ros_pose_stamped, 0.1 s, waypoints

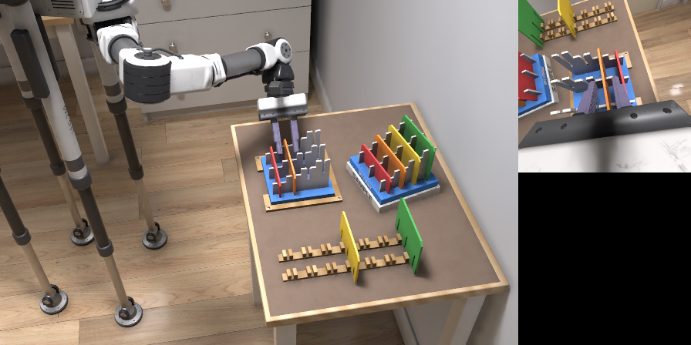R 685 -179 888, 22 -69 -69, -95 -30 0, 28. Base. Camera 813 -1211 1881, -13 68 -72, 99 16 -3
pose: {position: {x: 0.6854, y: -0.1786, z: 0.8881}, orientation: {x: 0.741, y: -0.542, z: 0.320, w: 0.233}}
gripper: {position: 0.0277}
base: {forward: 0.0000, left: 0.0000, turn_left: 0.000}

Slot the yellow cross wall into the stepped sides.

pose: {position: {x: 0.6858, y: -0.1798, z: 0.9019}, orientation: {x: 0.745, y: -0.539, z: 0.316, w: 0.235}}
base: {forward: 0.0000, left: -0.0001, turn_left: 0.000}
